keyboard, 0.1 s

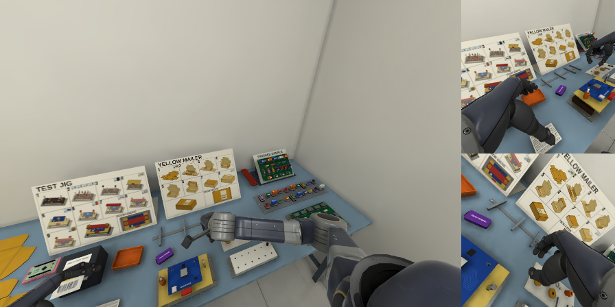R -84 602 353, 0 100 1, -47 -1 88, 27, tips 15 25 124, 23 67 125, 6 68 125, -10 40 66, -22 39 60. L -415 567 161, 53 83 19, 6 19 -98, 96, tips 15 12 123, 21 -106 124, 4 -106 125, -13 -107 122, -28 -104 102. Base. Camera 714, 0 53 85, 100 0 0

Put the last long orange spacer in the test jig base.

R> d19 f1 w13 e1
